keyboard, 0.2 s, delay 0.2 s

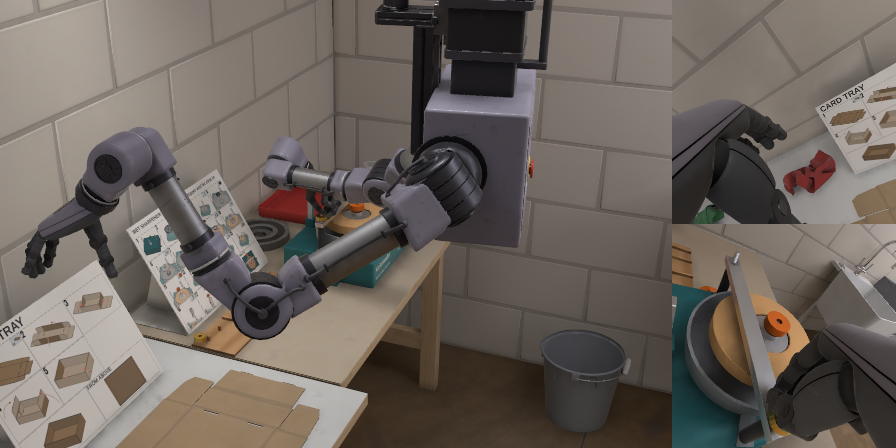R -49 1017 2209, 0 100 1, 91 0 41, 0, tips 25 49 118, 21 56 124, 5 59 124, -12 43 57, -28 40 51. L -420 675 1272, 0 100 0, 97 0 -23, 96, tips 15 12 123, 26 -105 124, 5 -106 125, -16 -106 122, -40 -102 103. Base. Camera 1202, -1 43 90, 100 1 0

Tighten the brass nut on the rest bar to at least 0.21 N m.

R> s4 q11 z41 thumb -4 -9 0 index 0 2 0 middle 0 1 0 ring 0 1 2 little 0 -2 3
